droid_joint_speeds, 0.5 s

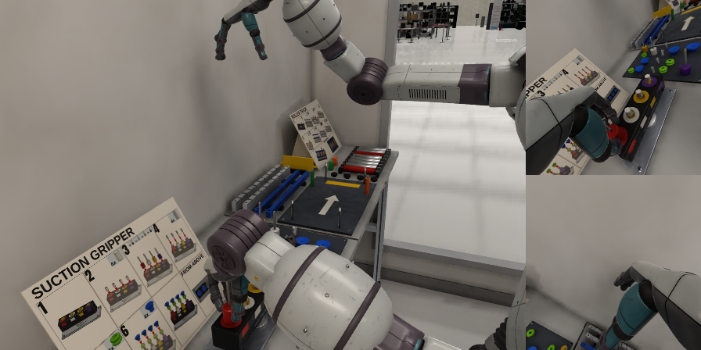R joints 97 11 -34 76 33 -111 31, 835 -52 583, 0 0 -100, 100 0 0, 119, tips 21 -14 152, 30 130 154, 6 130 155. L joints 25 49 2 102 67 -78 -24, 625 455 114, -2 -1 -100, -83 56 1, 28, tips 21 -35 152, 34 -83 154, 8 -82 154. Torso joints 543. Base. Camera 262 1032 670, 40 -84 -36, -91 -42 -4

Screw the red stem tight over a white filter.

[0.00, 0.00, 0.00, 0.00, 0.00, 0.00, 0.00, 0.00, 0.000, 0.000, 0.000, 0.000, 0.000, 0.000, 0.000, 0.000, 0.000, 0.00, -0.34, -0.05, 0.37, -1.48, -0.51, 1.89, 0.78, 0.000, 0.000, 0.002, 0.000, 0.004, 0.000, 0.000, 0.000, 0.000, -0.001, 0.000, 0.000, 0.000]
